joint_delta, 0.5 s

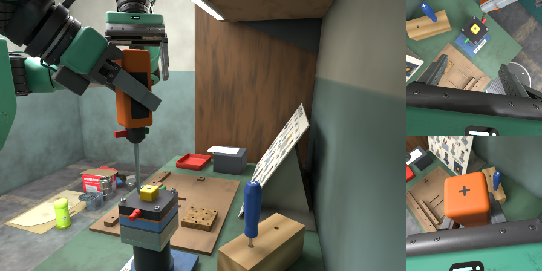R joints 113 58 -100 119 -98 43 -151, 614 -159 342, 60 52 -60, 66 -75 0, 42. L joints 92 21 -61 99 92 -93 8, 566 -25 377, 16 -42 -89, -94 -34 -1, 90. Torso joints 643. Base. Camera 736 -549 387, -8 97 -24, 100 8 1

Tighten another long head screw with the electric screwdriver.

R519515494549477507546490 L499500499498499501498500 B500500500
